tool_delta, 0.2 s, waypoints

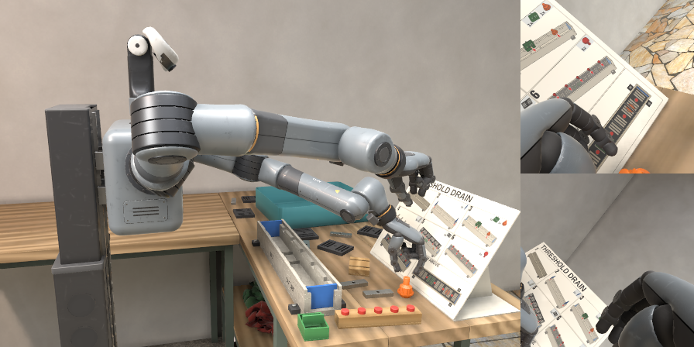R 320 236 879, 38 87 32, 67 -50 55, 19, tips 17 29 124, 25 65 125, 6 64 124, -13 40 67. L 388 483 1060, 3 100 -1, -99 3 14, 18, tips 17 -23 123, 26 -70 125, 6 -44 75, -13 -40 66. Base. Camera 565, 0 21 98, 100 0 0

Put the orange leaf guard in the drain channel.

R500500500500500500501t500500500i500499500m500499500r500500500 L500500505500500500501t499500500i500500500m500500500r500500500 B500500500
